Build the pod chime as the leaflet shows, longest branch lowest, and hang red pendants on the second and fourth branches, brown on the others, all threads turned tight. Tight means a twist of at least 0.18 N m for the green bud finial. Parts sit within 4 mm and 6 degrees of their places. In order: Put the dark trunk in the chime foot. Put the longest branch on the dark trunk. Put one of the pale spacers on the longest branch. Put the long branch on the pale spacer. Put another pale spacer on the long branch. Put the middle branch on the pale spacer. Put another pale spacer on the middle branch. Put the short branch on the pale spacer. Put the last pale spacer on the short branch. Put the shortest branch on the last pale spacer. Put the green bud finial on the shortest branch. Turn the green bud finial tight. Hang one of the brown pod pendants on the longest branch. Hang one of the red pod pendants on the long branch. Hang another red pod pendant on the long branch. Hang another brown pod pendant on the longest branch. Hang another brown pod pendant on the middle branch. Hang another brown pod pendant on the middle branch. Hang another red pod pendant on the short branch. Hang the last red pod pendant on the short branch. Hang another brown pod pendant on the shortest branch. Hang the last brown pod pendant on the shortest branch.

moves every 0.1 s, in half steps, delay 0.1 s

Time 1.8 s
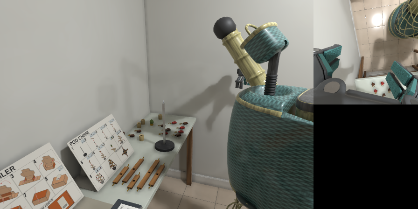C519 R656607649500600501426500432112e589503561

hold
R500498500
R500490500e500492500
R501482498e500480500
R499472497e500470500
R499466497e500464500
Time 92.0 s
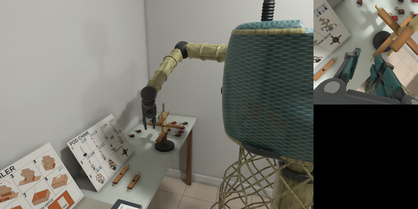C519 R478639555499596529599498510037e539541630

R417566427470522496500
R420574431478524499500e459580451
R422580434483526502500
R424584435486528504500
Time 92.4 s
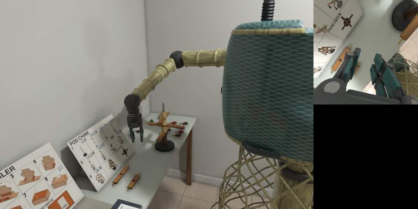C519 R460653539506599509600495494036e529557619

R428586437490528506500
R430582441493526508500
R434574446497524510500
R448558458497520510500
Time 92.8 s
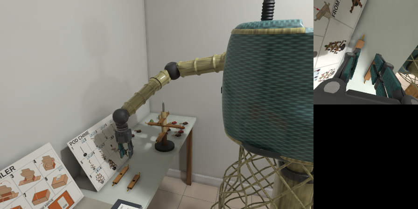C519 R445671526504600501597496475037e521570603

R463540472498514508500
R480520486500508504500
R494508494
hold
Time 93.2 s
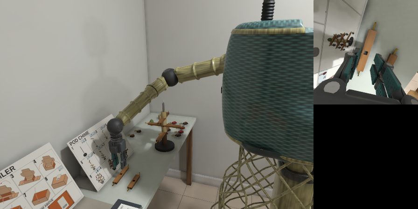C519 R439678521501600500594499466037e518574598

hold
hold
hold
R499500502
hold
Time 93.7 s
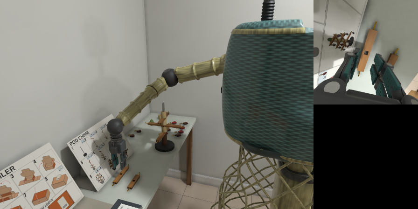C519 R439678521500600500594500466037e518574598

hold
hold
R502524501
R503550499499502502500
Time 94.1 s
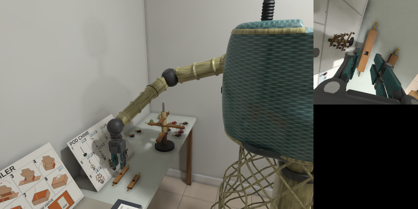C519 R439680521500600500594500466037e518575598

R504560500
R502552501
R502542501
R501532498e505526491
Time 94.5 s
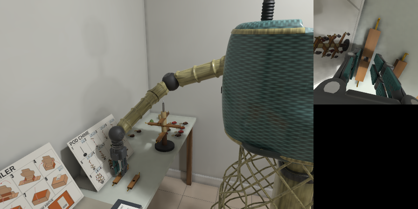C519 R439691522500600500594500466037e519582595

R501518498
hold
hold
R501498498500500500464
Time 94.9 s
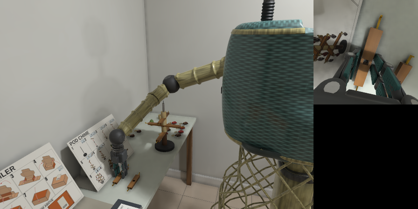C519 R439694522500600500594500466036e520584595

hold
R500500500
R500502500
hold
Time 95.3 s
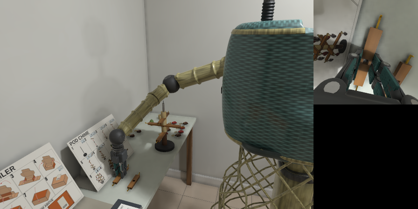C519 R439694522500600500594500466025e520584595

hold
R500476500
R502452501
R508444509503492506500
R519454523508482514500
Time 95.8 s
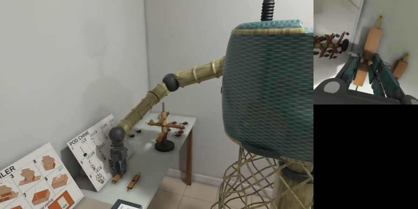C519 R439687522499600500594501466025e520579598

R533448540514472520500
R545438554519462523500
R555426564525454524500
R560420567528452523500
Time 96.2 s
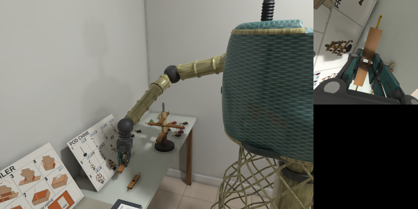C519 R447675531482598510598519491025e526564613

R561414570529452517500
R563414571530454513500
R563412571530456508500
R564412569529460505500
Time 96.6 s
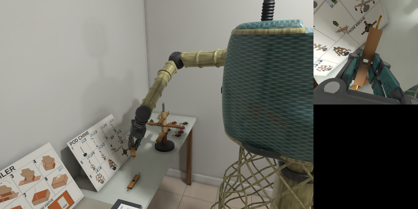C519 R461657546464591520591530530025e536544627

R562410568528462500500
R563412567526462494500
R563410567524464491500
R563410567520466489500
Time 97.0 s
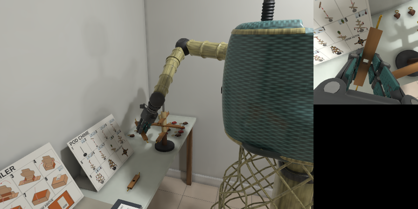C519 R475638560457587525577521560025e550523638

R565412568518468485500
R566412566516468479500
R568412567512470475500
R569416568505472471500e624422530
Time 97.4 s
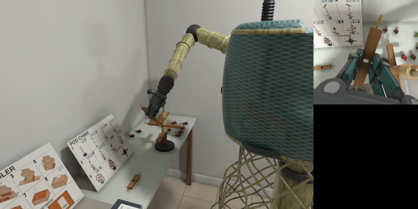C519 R489619575460588526561505579025e572503645

R574422573498472467500e637440531
R574430575492472461500e638456529
R575450574483476458500
R573474570477480456500
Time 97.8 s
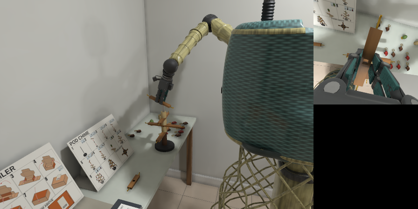C519 R505603590478596517543494590025e601494652

R556498555478486466500
R536514537482492476500
R517512519489496487500
hold
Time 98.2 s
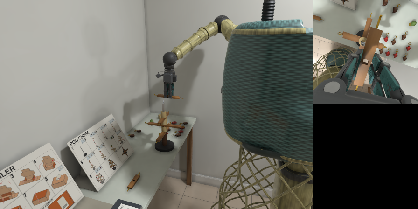C519 R516604600499600500534500594025e613499655

R498498499501500498500
hold
R497500498
R476504493
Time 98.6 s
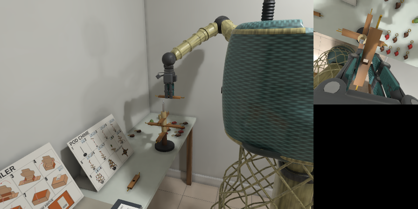C519 R516604600500600500534500594025e612498655

R456508488
R449512484
R457516487
R476522493
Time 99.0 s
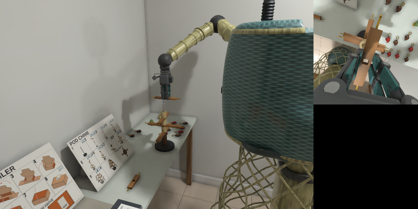C519 R508606598501600500534500594025e600497653

R494528499
R500530500
R501532498
R499542497
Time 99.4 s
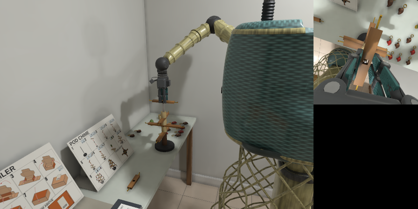C519 R506612598500600500534500594025e597499653

R501552498e480524502
R500552500e480528502
R500544500500500500500e483522502
R500532500e486516501
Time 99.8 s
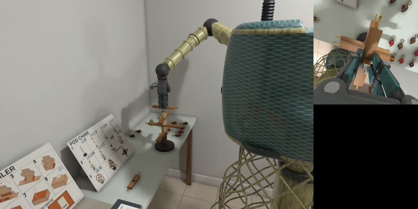C519 R506623598500600500534500594025e592504653

R498522499
R501512498
R501504498500500500514
R500500500
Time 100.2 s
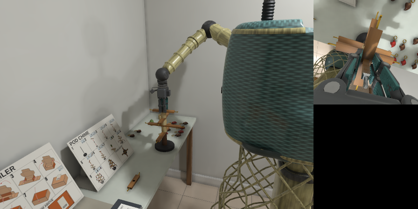C519 R506626598500600500534500594025e591505653

hold
hold
hold
hold
hold
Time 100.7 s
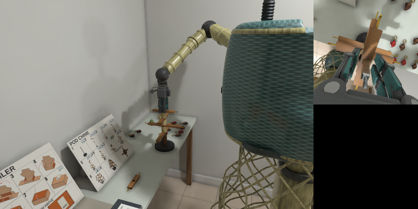C519 R506627598501600500534500594040e591505653

hold
hold
R499500497
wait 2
R501498498
hold
R501494498
